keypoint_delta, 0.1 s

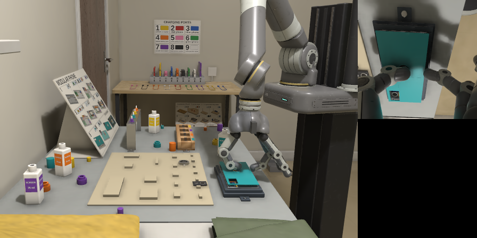R 199 372 974, -1 100 -5, 100 1 3, 23, tips 0 -25 158, 30 111 167, 0 21 160, -30 111 168. Camera 407, 0 23 97, 100 -2 0

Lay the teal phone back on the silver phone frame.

R499503501516501500486500499t500502499i500500500m500497499r500500499
